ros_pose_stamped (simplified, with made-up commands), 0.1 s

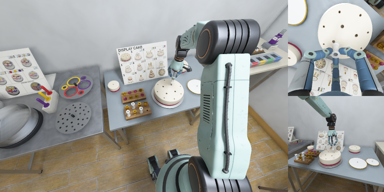R 532 -168 177, -1 1 -100, 0 100 1, 18, tips 0 -18 146, 14 8 146, -15 8 146. Base. Camera 44 190 746, 55 -15 -82, -27 -96 0
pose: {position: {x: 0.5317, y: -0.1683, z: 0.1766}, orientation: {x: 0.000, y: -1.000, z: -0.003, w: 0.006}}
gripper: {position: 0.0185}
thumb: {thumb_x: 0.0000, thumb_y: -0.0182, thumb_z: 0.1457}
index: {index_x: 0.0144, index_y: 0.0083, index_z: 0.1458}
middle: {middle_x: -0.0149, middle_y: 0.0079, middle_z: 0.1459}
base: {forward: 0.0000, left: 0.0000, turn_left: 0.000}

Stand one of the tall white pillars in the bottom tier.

pose: {position: {x: 0.5366, y: -0.1765, z: 0.1703}, orientation: {x: 0.000, y: -1.000, z: -0.001, w: 0.004}}
gripper: {position: 0.0040}
thumb: {thumb_x: 0.0000, thumb_y: -0.0087, thumb_z: 0.1412}
index: {index_x: 0.0018, index_y: 0.0012, index_z: 0.1387}
middle: {middle_x: -0.0034, middle_y: 0.0005, middle_z: 0.1398}
